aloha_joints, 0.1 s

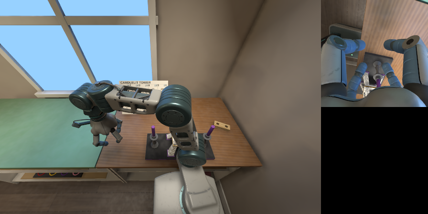R joints -9 -70 14 85 1 81 109, 296 407 266, 0 0 -100, 86 -51 0, 59, tips 0 -39 157, 39 0 157, 0 39 157, -39 0 157. Torso joints 580. Base. Head 0 45. Camera 21 163 754, 71 0 -71, 0 -100 0
[-0.158, -1.230, 0.246, 1.481, 0.013, 1.413, 1.907, 0.37, 0.000, -0.039, 0.157, 0.039, 0.000, 0.157, 0.000, 0.039, 0.157, -0.039, 0.000, 0.157, 0.580, 0.000, 0.000, 0.000, 0.001, 0.788]

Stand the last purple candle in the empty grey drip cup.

done
